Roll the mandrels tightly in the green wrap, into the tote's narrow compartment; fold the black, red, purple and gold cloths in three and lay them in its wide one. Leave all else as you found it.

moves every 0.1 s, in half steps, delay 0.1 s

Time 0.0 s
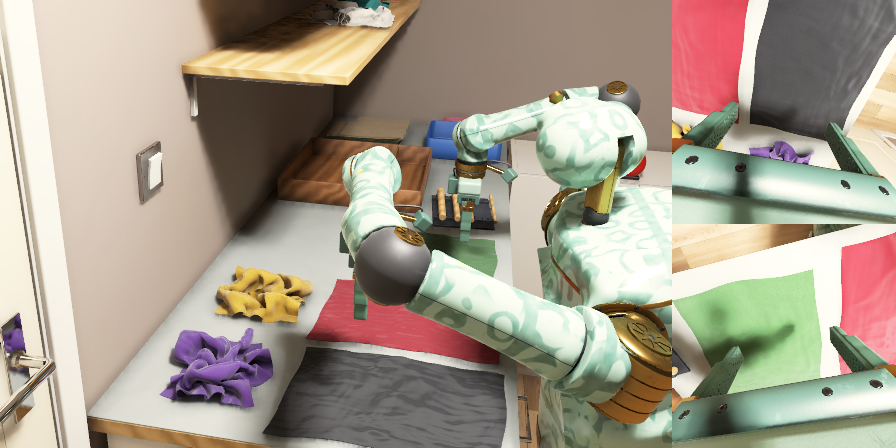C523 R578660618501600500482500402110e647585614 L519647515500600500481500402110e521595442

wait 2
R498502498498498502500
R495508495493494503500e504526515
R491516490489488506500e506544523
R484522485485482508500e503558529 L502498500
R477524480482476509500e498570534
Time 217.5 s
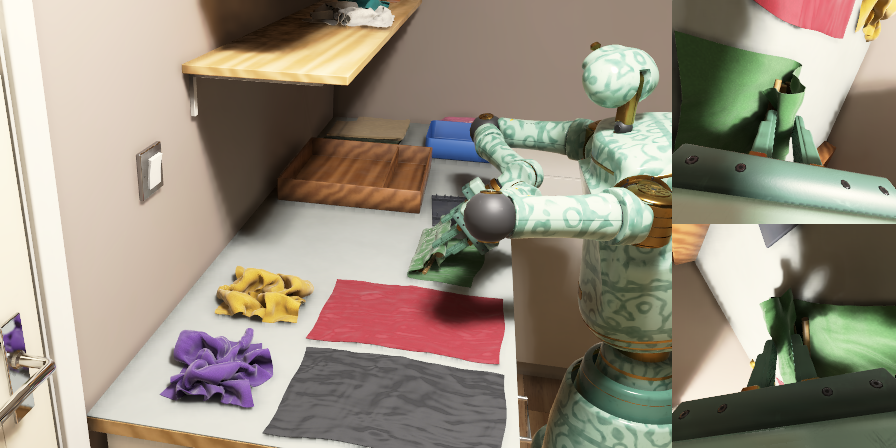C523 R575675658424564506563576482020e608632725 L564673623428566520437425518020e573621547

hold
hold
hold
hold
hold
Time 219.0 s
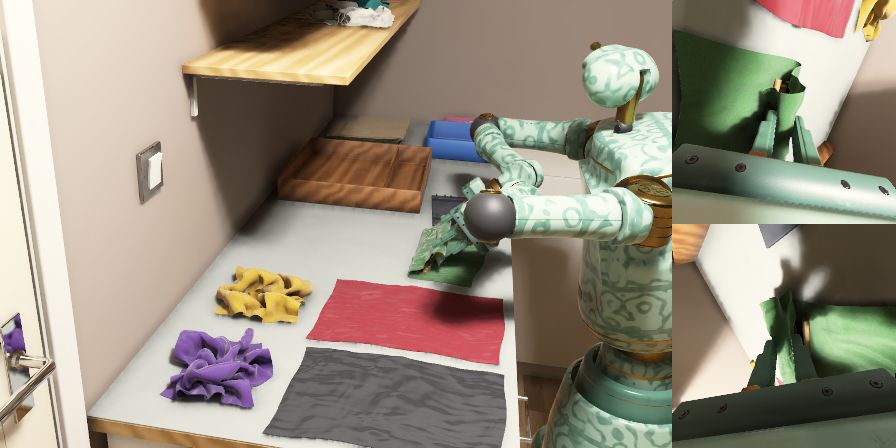C523 R575675658424564506563576482020e608632725 L564673623427566520437425518020e573621547

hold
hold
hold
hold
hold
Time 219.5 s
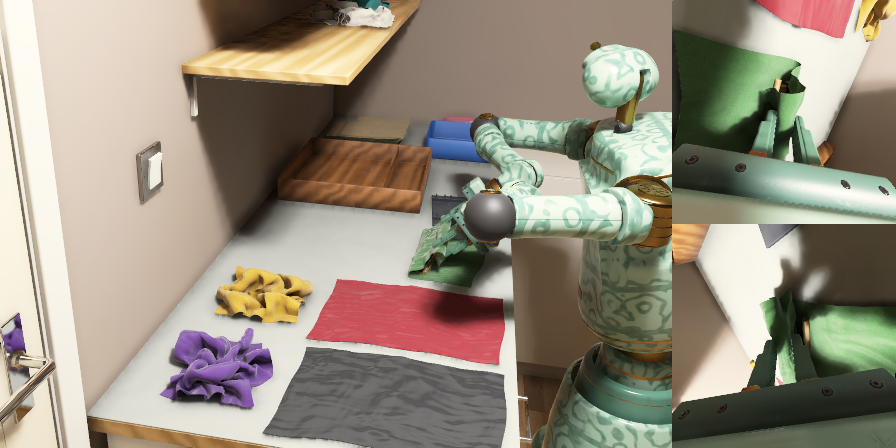C523 R575675658424564506563576482020e608632725 L564673623427566520437425518020e573621547

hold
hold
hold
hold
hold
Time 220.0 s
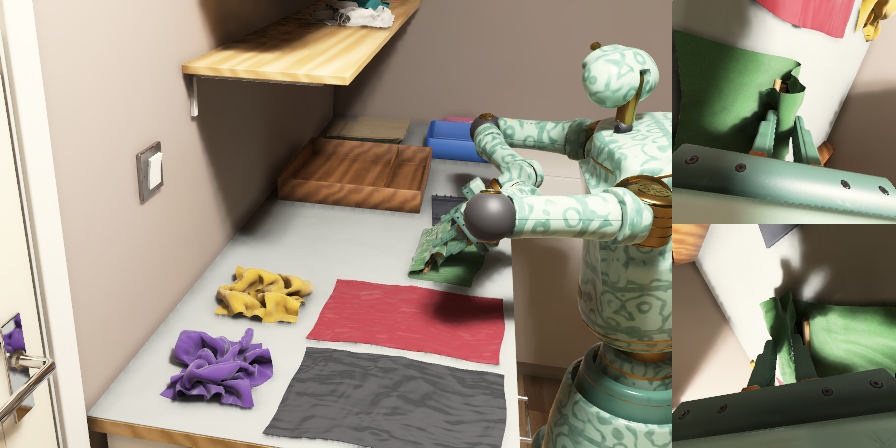C523 R575675658424564506563576482020e608632725 L564673623427566520437425518020e573621547

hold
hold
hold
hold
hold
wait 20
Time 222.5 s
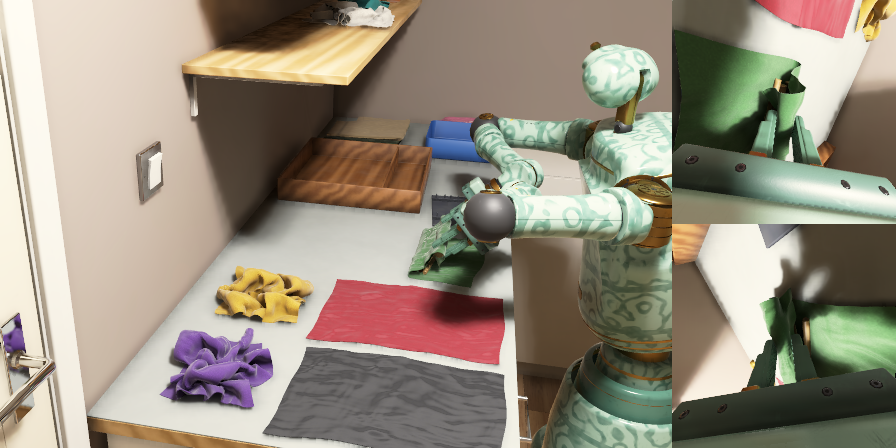C523 R575675658424564506563576482020e608632725 L564673623427566520437425518020e573621547

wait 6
R502500498 L510506500
R509504497 L514510498
R512506498 L519514497496502499500
R512508498 L519516497
R511510498500502500500 L519516497
R509510497498502498500 L517516497496502497500
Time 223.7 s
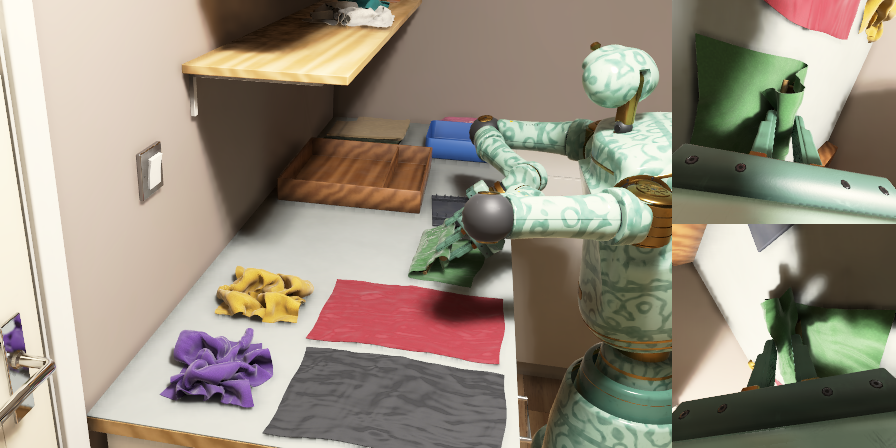C523 R578677657424564506563576482020e607633724 L567675622427566520437425518020e573623549

R509508497498502498500 L515516496495502495500
R508508499498502498500 L514514498495502493500
R506506499497502495500 L512514498495502493500
R506506499497502495500 L513512496495504493500
R507504497497502495500 L513510496495504491500
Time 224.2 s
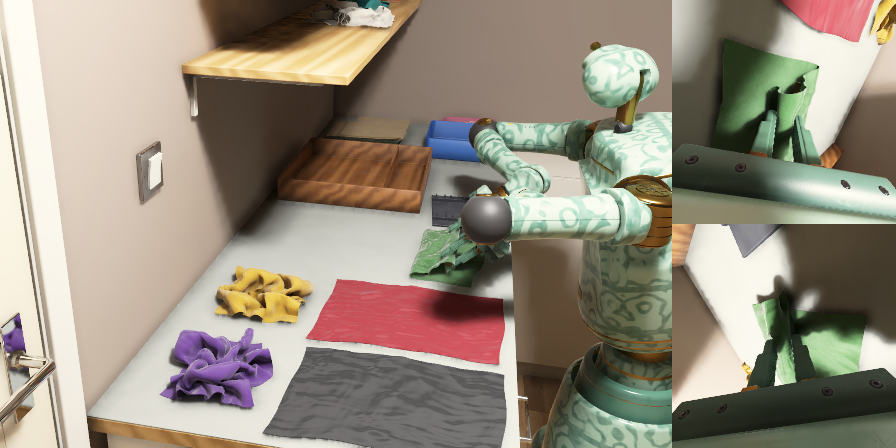C523 R581680657427568506566573482020e607635724 L570679622430568519434427518020e573624550

R506502499497502495500 L513510496495502491500
R502500498499502496500 L512508498495502493500
R500500500498502498500 L510506500495502495500
R498498500498502500500
hold
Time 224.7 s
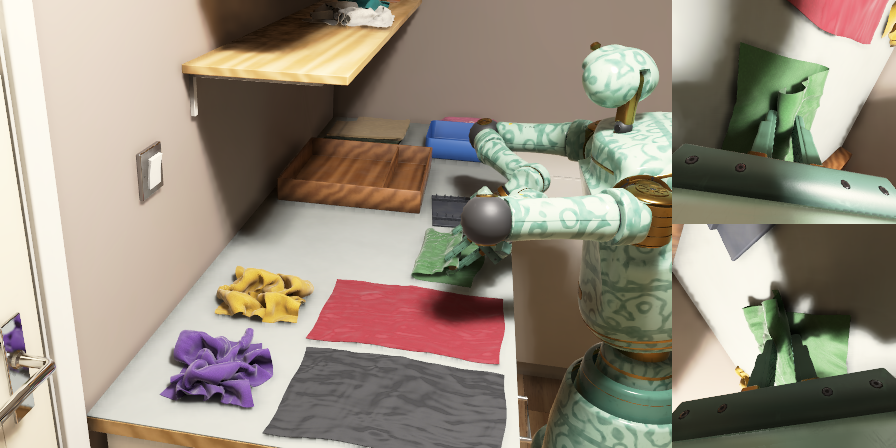C523 R583681656431572505570569481020e607635724 L572680621434572518430431519020e573624550

hold
hold
R492494501 L500502500
R488494502 L496502501
R485496504 L492502501
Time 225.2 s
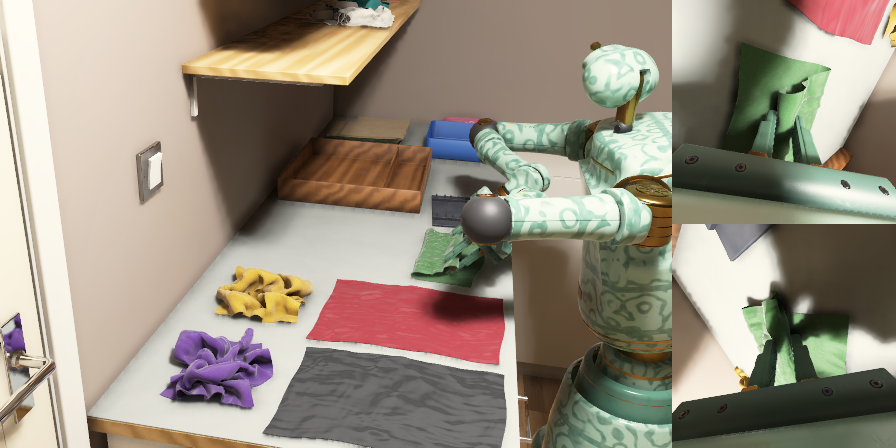C523 R583681656431572505570569481020e608635724 L572680621434573518430431520020e573624550

R483496503 L491502503
R481496505 L489502502496502497500
R477494504 L488502502
R475494504 L486502502
R477496504 L483502503
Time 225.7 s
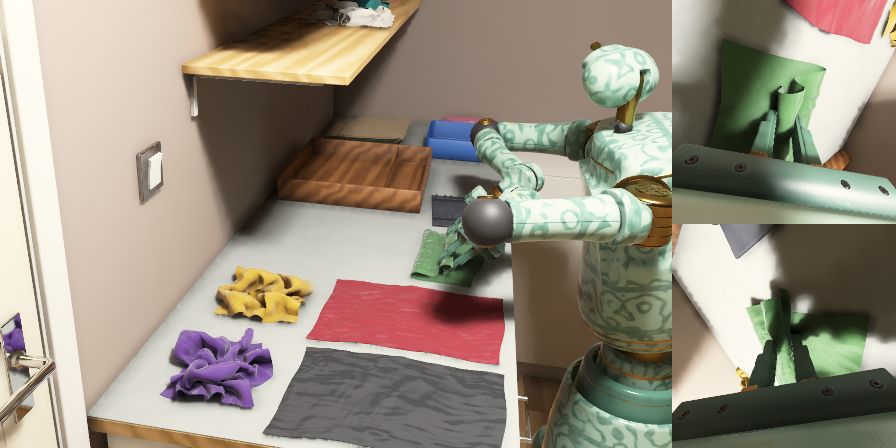C523 R579681657431572504570568481020e609635726 L568680622434573518429432520020e573624548

R475496506 L483502503
R475496506498500502500 L483504503
R475494506 L485502504
R477494506 L486502502
R477494504 L486502502
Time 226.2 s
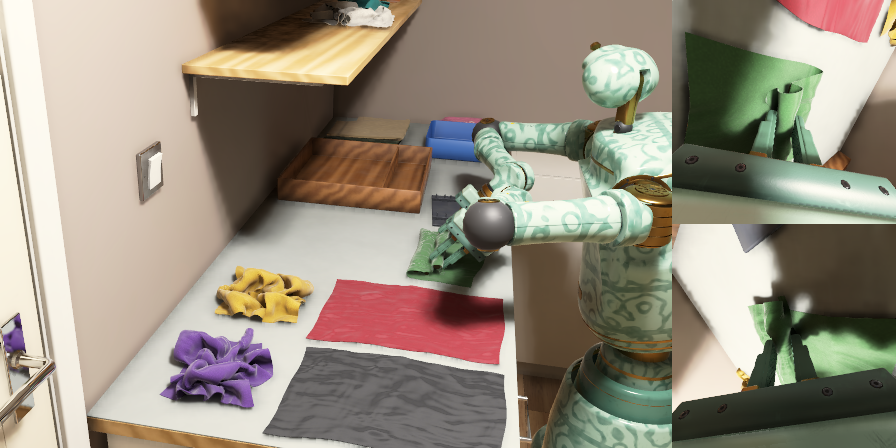C523 R574681658431572503571568481020e610636728 L563680623434573518429432519020e573625547

R479496505 L486504502
R481496505 L489504502
R483496505 L492502501
R485494504 L494502501
R487494504 L496504499
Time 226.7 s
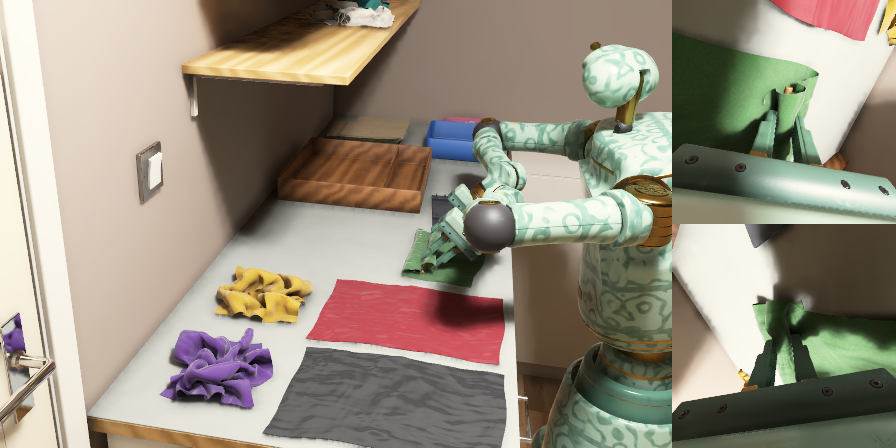C523 R570681659431572503571568481020e611636729 L559680624434573518429432519020e574626546

hold
L502502498496502499500
hold
hold
hold
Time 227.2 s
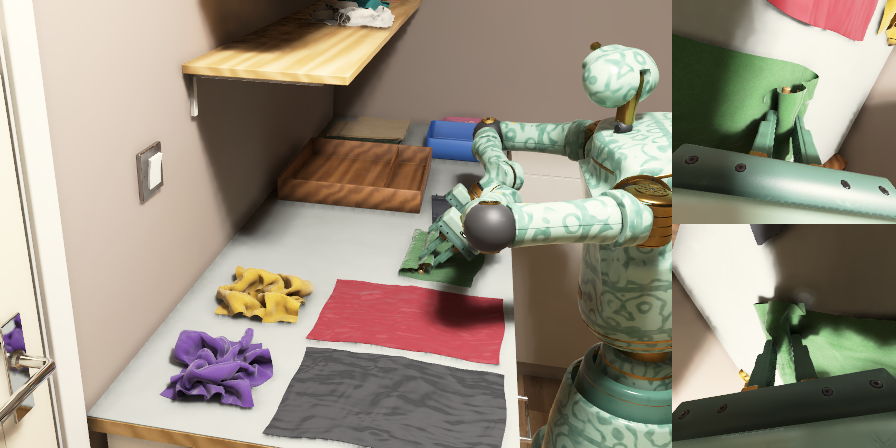C523 R569681659431572503571568481020e611636729 L558680624434573517429432519020e574626546

hold
R491496503 L500504500
R487496504500502502500 L496504499
R483496505 L494504501
R481494505 L492504501498500500500
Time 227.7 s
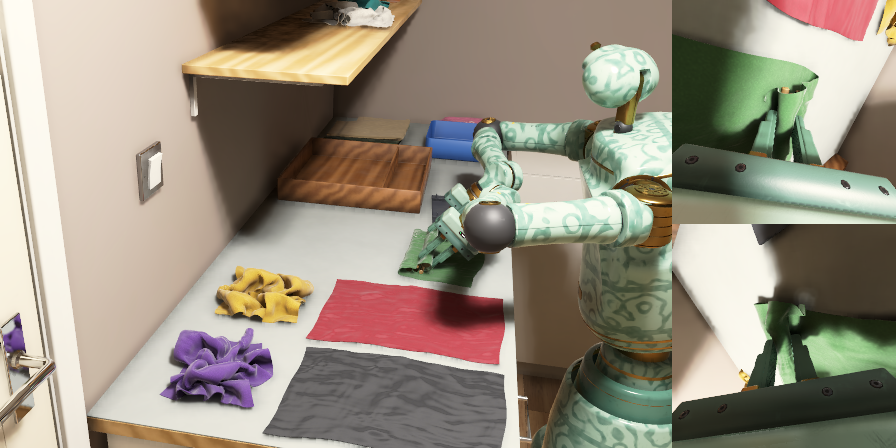C523 R568681659431572503571568482020e611636729 L557680624434573517429432519020e574626546

R481494507499502504500 L490504500
R481496507 L490504500
R481496505 L490504500
R481494505500502502500 L490502500
R483490505499502504500 L490498500496502501500
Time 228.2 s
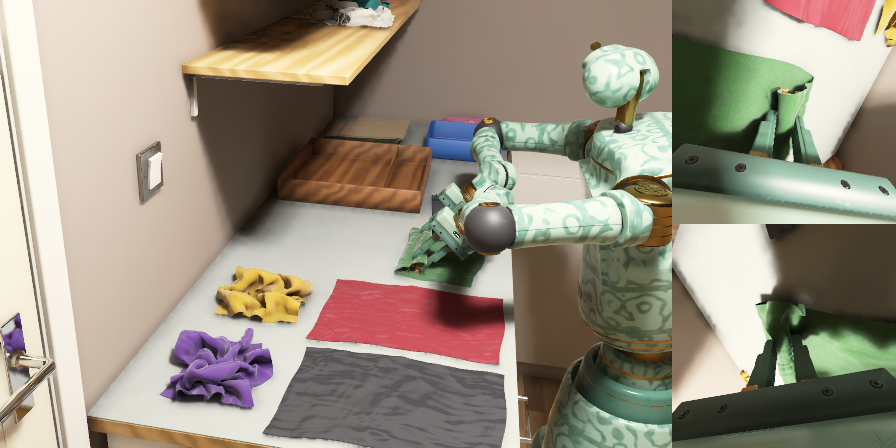C523 R564681660431572503571569482020e611636729 L554680625434573517429432518020e574627546

R485486506501502508500 L492492501497502504500
R485484506500502510500 L494488501497502506500
R485482506500504510500 L492486499499502506500e500486500
R485482506501504508500 L492486501499502506500e500488500
R485484506503502509500 L492488501497502506500
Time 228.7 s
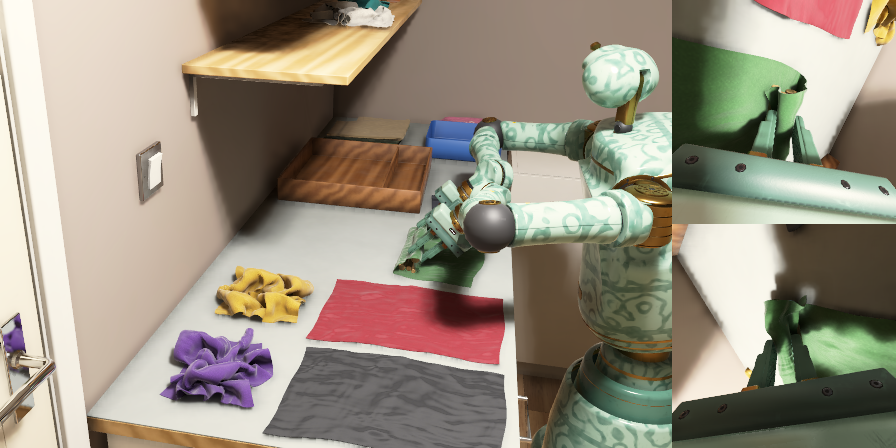C523 R561679660427569503567572483020e612636730 L551678625431570517432429517020e574625546

R487488504 L492492499497502504500
R489490504501504506500 L494494499497502504500
hold
hold
R495496503500502502500
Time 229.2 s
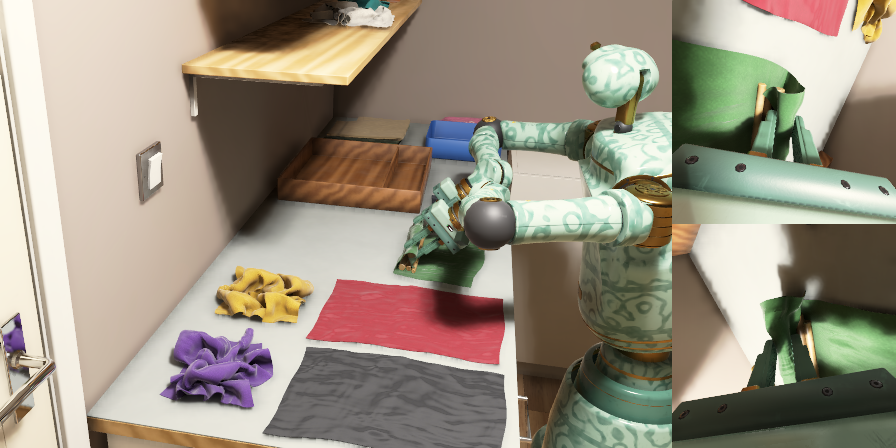C523 R558677661425566504564575484020e611635729 L549675626428567518435426517020e574624546

hold
hold
R500498502 L504502499
R504498503 L507502497
R506498501500502500500 L511502496
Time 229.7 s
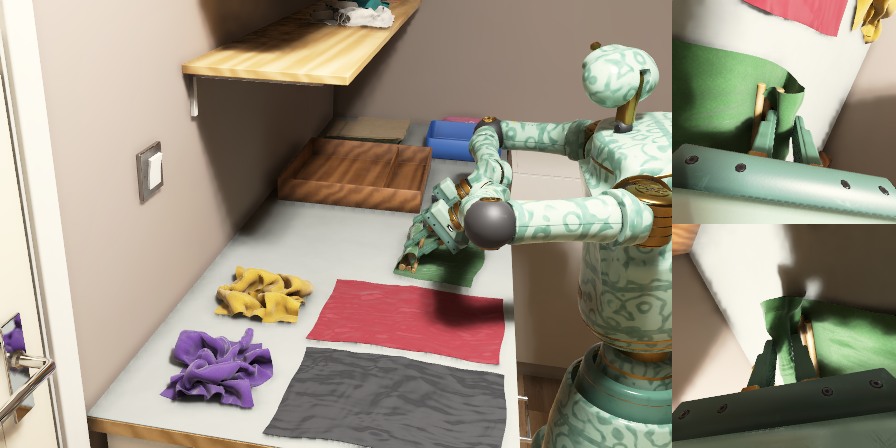C523 R558677661425565504564575484020e611635729 L549675626428567518435426517020e574624546

R508500501 L511502496498502498500
R508500501500504500500 L511504496
R510502502 L511504496496504497500
R510502502500504498500 L511502496
R508502501 L511502496
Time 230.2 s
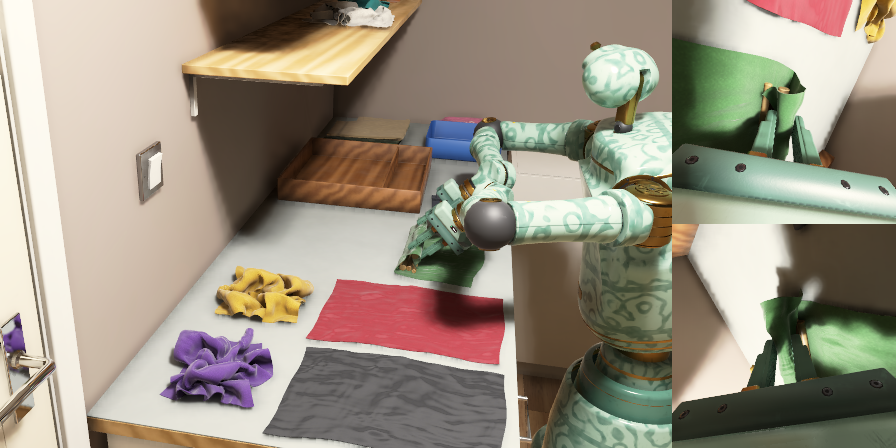C523 R561677660425566504565574483020e611636729 L551676625429568518434426517020e574624546

R506502501 L509504495
R506502501500502500500 L509506495496500497500
R506502503500502498500 L509506495
R506502503 L509506497
R504502503 L507506497496502497500
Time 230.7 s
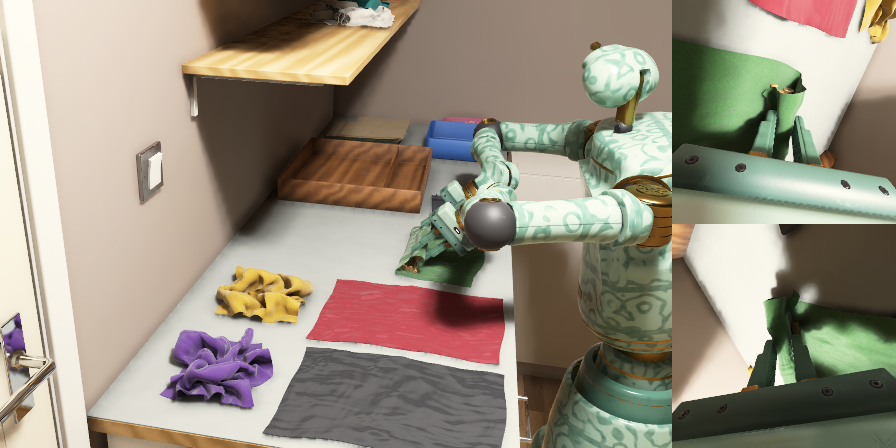C523 R563679660426567504566573483020e611636729 L553677625430569518433427518020e574625546

R502502502500502500500 L507506495
hold
hold
hold
hold
